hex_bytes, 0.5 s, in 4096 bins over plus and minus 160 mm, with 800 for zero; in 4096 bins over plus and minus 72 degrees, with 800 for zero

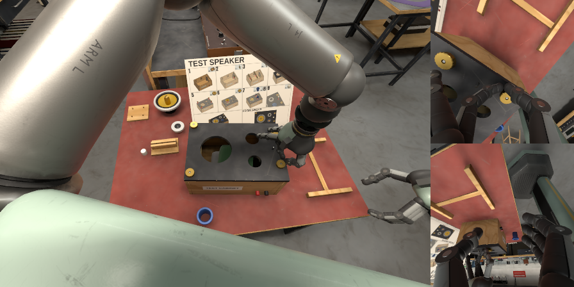R 428 509 147, -57 82 7, -12 1 -99, 70, tips 0 -45 145, 23 44 147, 0 43 147, -23 43 147. L 210 511 270, 0 100 0, 51 0 -86, 0, tips 0 13 144, 23 -100 131, 0 -5 144, -23 -101 131. Base. Camera 1472, 0 85 53, 100 0 0

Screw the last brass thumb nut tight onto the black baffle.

8008008008008008007008008008008008008008008008008008008008228287F1800800800B508008FC81B8007F17EC8007038268007F27EE800800800
